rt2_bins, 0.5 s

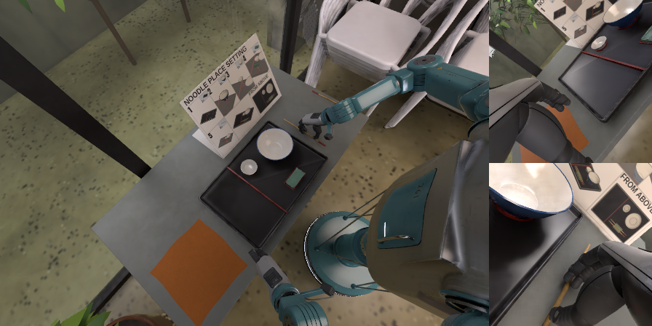R 451 -265 820, -13 2 -99, 97 -21 -14, 40, tips 15 19 125, 21 74 125, 4 74 125. L 385 291 954, 0 0 -100, -92 38 0, 96, tips 15 12 123, 21 -106 124, 4 -106 125. Base. Camera 417 288 1681, 24 -33 -91, -89 -46 -6

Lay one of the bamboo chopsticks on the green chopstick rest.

0 125 114 139 128 128 128 148 128 128 128 128 128 128 128 129 128 128 128 128 128 128 128 0 128 128 128 128 128 128 128 128 128 128 128 128
